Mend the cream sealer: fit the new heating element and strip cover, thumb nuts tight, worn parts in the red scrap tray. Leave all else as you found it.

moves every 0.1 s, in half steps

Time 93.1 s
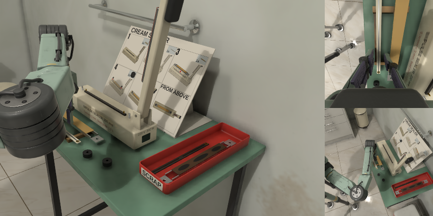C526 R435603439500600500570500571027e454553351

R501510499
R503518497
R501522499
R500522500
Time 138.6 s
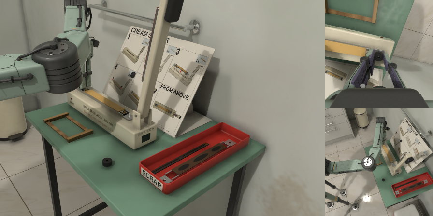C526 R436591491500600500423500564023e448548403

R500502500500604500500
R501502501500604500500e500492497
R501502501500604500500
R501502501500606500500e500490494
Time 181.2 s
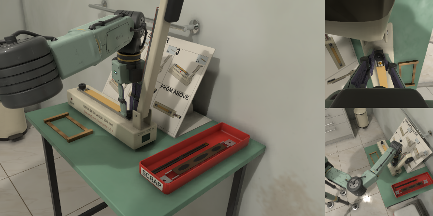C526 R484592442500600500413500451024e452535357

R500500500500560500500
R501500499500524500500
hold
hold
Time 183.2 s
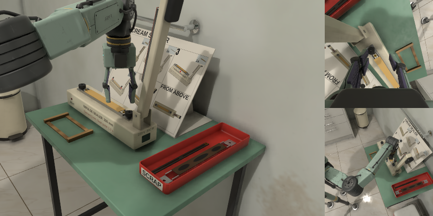C526 R475579440501600500404501471059e449527354

R419444481499442501500e482472469
R417446483499454501500e487482476
R415448483499474501500e497504480
R414452480499492501500e497502483
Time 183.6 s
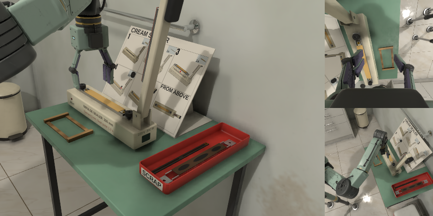C526 R457567436501600500419501441079e446523348

R416458481e488484483
R420466483e493492490
R439484486e500504494
R462498491
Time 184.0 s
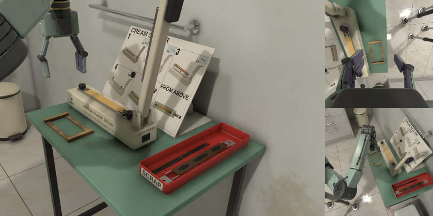C526 R440560432501600500420501441079e444522345

R481502496
hold
hold
R500502500
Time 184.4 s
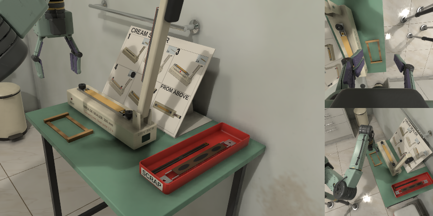C526 R438560431501600500419500441079e444522344

hold
hold
hold
hold
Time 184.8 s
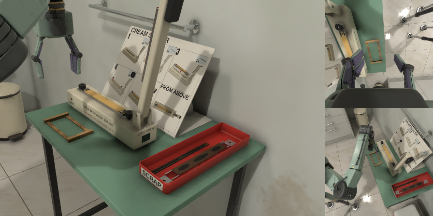C526 R438560431500600500419500441079e444522344

hold
hold
hold
hold
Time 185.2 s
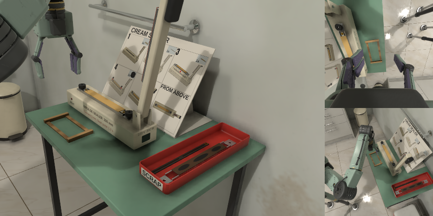C526 R438560431500600500419500441079e444522344

done
